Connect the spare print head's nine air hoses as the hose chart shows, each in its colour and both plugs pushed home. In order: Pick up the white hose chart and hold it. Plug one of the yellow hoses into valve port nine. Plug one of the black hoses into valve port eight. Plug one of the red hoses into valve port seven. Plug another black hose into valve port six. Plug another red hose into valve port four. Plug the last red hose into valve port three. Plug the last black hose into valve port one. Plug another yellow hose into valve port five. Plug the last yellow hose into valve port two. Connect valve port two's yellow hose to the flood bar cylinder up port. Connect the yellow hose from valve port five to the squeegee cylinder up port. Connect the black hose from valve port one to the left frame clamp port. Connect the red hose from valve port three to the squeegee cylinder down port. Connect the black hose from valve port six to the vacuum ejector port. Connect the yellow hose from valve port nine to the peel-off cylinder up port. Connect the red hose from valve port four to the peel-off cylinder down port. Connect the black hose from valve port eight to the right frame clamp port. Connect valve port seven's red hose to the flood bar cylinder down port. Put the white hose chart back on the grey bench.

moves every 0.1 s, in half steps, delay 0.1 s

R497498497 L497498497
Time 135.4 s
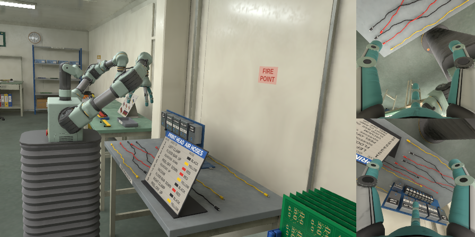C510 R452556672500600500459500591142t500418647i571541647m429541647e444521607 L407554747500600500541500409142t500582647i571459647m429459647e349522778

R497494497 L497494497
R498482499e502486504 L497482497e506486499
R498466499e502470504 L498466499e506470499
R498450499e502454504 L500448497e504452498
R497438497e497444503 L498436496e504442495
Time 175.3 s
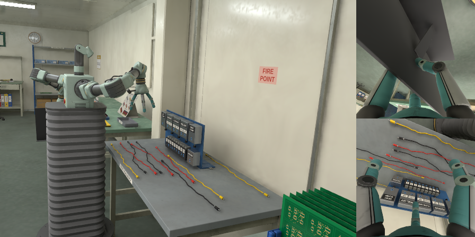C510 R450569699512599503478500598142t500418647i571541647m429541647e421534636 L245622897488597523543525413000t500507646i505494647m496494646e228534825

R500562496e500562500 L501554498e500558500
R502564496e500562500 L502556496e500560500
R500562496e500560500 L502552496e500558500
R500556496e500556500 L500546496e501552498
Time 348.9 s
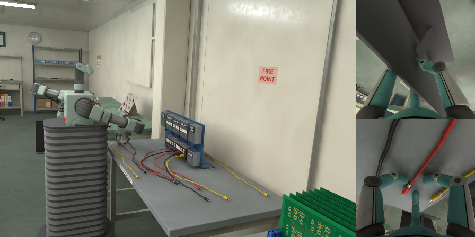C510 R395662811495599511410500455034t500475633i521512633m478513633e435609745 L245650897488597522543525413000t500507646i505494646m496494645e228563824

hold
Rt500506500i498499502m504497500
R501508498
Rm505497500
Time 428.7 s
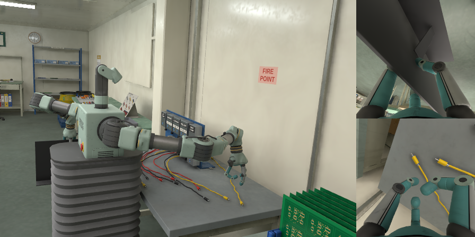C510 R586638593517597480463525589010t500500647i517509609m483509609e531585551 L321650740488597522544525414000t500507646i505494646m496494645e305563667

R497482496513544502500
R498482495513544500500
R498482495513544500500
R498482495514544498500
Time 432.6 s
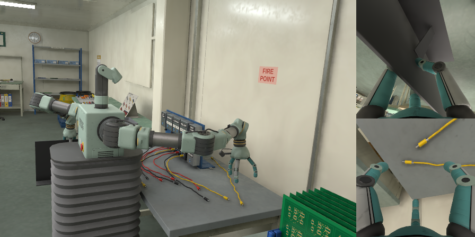C510 R585629592511599494545501589124t500431647i561535647m439535647e532578544 L321650740488597522544525414000t500507646i505494646m496494645e305563667

Rt500504500i491495500m509495500
Rt500505500i490494500m510495500 Li460526451m538526454
Rt500506500i490495500m509495500
Rt500508500i490495500m509495500
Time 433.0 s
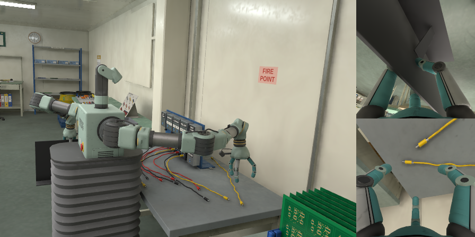C510 R585629593511599494545501589103t500437647i550529647m449529647e532578544 L321650740488597522544525414000t500507646i505494646m496494645e305563667

Rt500508500i490494498m510494499
Rt500508500i490494495m510494496
Rt500508500i490494491m510494492
Rt500508500i489493488m511493487
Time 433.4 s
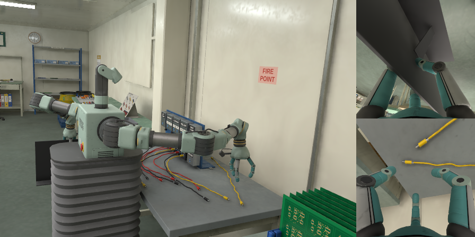C510 R585629593511599494545501589078t500447647i538522645m461522646e532578544 L321650740488597522544525414000t500507646i505494646m496494645e305563667

Rt500511494i490494491m510494490
Rt500512491i491495495m509495494
Rt500512488i498499498m503499498
Rt500512491i497498499m504498499
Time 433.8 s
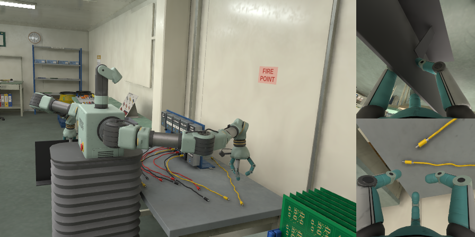C510 R585629593511599494545501589049t500461642i525514633m474515633e532578544 L321650740488597522544525414000t500507646i505494646m496494645e305563667

Rt500509495
Rt500506498
Rt500498503i497498499m503498499
Rt500501500i489494494m511493494
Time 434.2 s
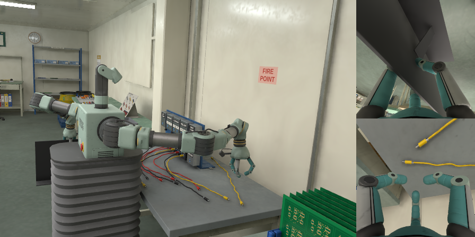C510 R585629593511599494545501589036t500473633i522512632m478513632e532578544 L321650740488597522544525414000t500507646i505494646m496494645e305563667

Rt500499499i500500501m500500501
Rt500506497i500500501m500500501
Rt500502499i505503503m494503503
Rt500502500i503502501m497502501
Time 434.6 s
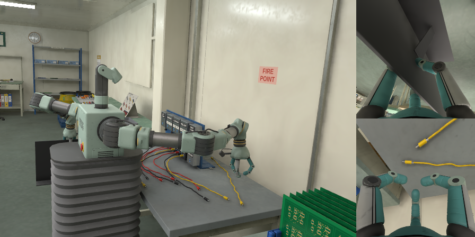C510 R585629593511599494545501589030t500473633i519511632m481511632e532578544 L321650740488597522544525414000t500507646i505494646m496494645e305563667

hold
hold
R500498496502508501500
R503500495504520500500
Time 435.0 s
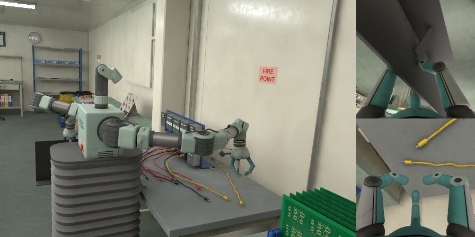C510 R585629592511599494545501589033t500475633i521512633m479512633e532578544 L321650740488597522544525414000t500507646i505494646m496494645e305563667

R503500493504530500500
R503502493505538498500
R503500493505542498500
R505502494507544499500
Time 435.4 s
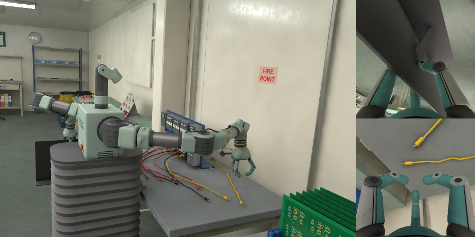C510 R586630592510599494560498580033t500475633i522512633m479512633e532578544 L321650740488597522544525414000t500507646i505494646m496494645e305563667

R506500492507544499500
R506502492505544498500
R504500491506544496500
R503502493506544496500
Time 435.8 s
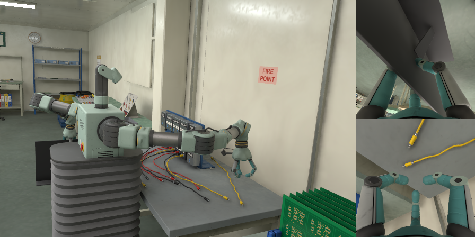C510 R587630591510599495581495558033t500475633i522512633m479512633e532577544 L321650740488597522544525414000t500507646i505494646m496494645e305563667

R504502491506544496500
R505502494504544495500
R506502492504544495500
R503500493504544495500
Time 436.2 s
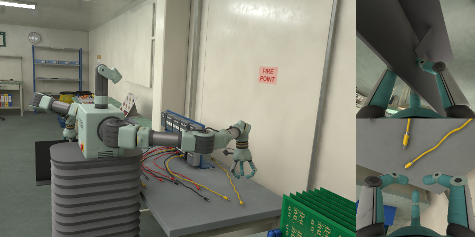C510 R588631590511599495593491535033t500475633i522512633m479512633e532576543 L321650740488597522544525414000t500507646i505494646m496494645e305563667

R503500493504544495500
R503500493504542495500
R503502493504538497500
R503500493502530496500
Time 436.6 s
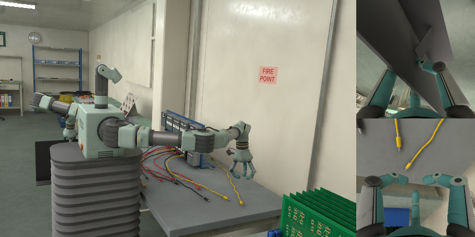C510 R589631590512599495599488512033t500475633i522512633m479512633e532576543 L321650740488597522544525414000t500507646i505494646m496494645e305563667

R502500496501520498500
hold
hold
R500498496
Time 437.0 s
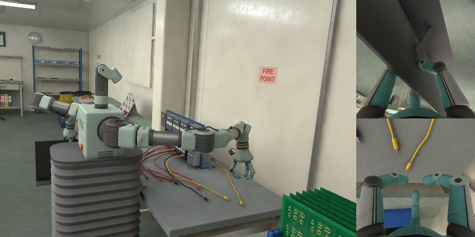C510 R589632590513599494599487501033t500475633i522512633m479512633e532576544 L321650740488597522544525414000t500507646i505494646m496494645e305563667

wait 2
R499518497
R501540498
R502572501
R504594502
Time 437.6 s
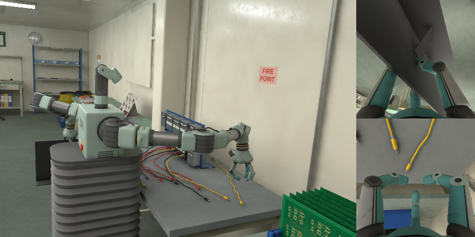C510 R589636590513599494599487501033t500475633i522512633m479512633e532579544 L321650740488597522544525414000t500507646i505494646m496494645e305563667

R504610502
R502610501
R500594500
R499574497
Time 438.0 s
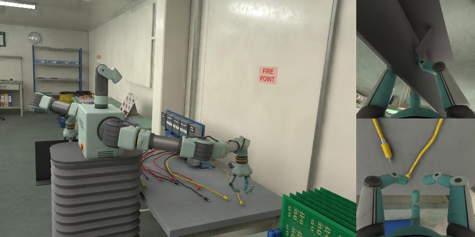C510 R590652591512599493599488501033t500475633i522512633m479512633e531587547 L321650740488597522544525414000t500507646i505494646m496494645e305563667

R499554497
R499540497
R499524497
hold
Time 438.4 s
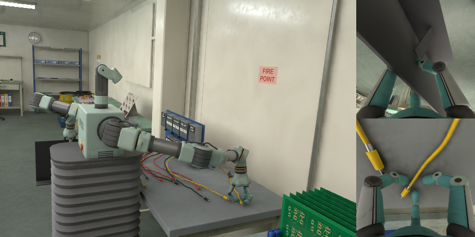C510 R590662591513599494599488501033t500476631i522512633m479512633e530593549 L321650740488597522544525414000t500507646i505494646m496494645e305563667

Rt500503502i496498500m504497500
hold
Rt500502503m504497500
Rt500501503i497498501m505498500
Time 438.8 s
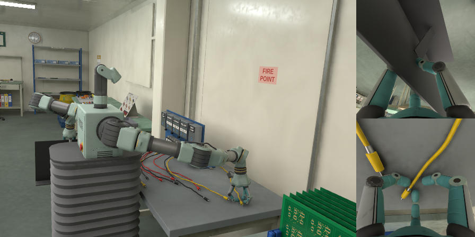C510 R590663591512599494599488501025t500481629i518511632m482510633e530594549 L321650740488597522544525414000t500507646i505494646m496494645e305563667

Ri497498501m505498500
Rt500501503i497498501m505498500
Rt500501503i497498501m504497500
Rt500501503i497498501m504497500
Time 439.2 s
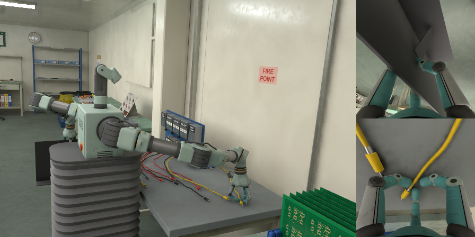C510 R590663591512599494599488501016t500483630i514509632m487508633e530594549 L321650740488597522544525414000t500507646i505494646m496494645e305563667

Rt500501503i497498501m504497500
Rt500501503i497498501m504498500
Rt500501503i497498501m504498500
Rt500502502i497497500m504497500
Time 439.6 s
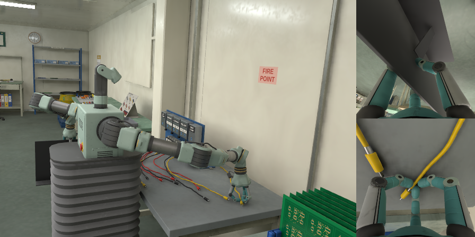C510 R590663591513599494599487501009t500486630i511507632m491505633e530594549 L321650740488597522544525414000t500507646i505494646m496494645e305563667

Rt500502502i496497500m504497500
Rt500498502i496497500m505497500
Rt500499501i499499499m502499499
R499514493500500500500t500503499i495497496m506497495
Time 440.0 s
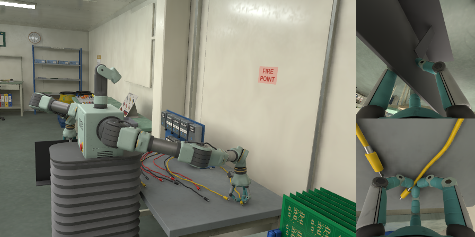C510 R590663591513599494599487501006t500487631i510506633m492505634e530593549 L321650740488597522544525414000t500507646i505494646m496494645e305563667

Rt500506497i492495493m510495492
R499512493t500507497i490494492m512493491
hold
hold
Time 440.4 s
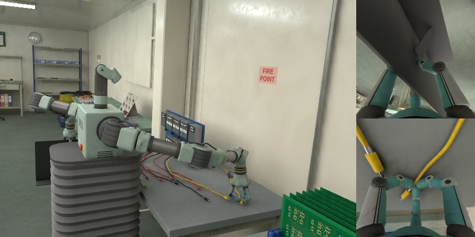C510 R590663591513599495599487501003t500488630i508506631m495504631e530594549 L321650740488597522544525414000t500507646i505494646m496494645e305563667

R501506494
R501496494i491494494
R501486494
R501476494
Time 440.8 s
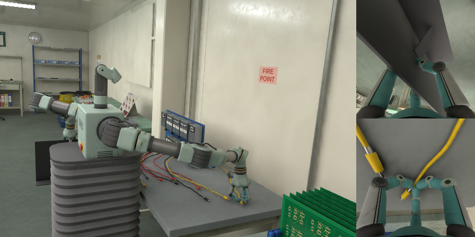C510 R590663591513599495599487501003t500487630i507506631m495504632e530594549 L321650740488597522544525414000t500507646i505494646m496494645e305563667

R501464498t500507497
R498454504
R497446507t500505499i495495496m506495495
R498440510t500503499i496496497m505496496
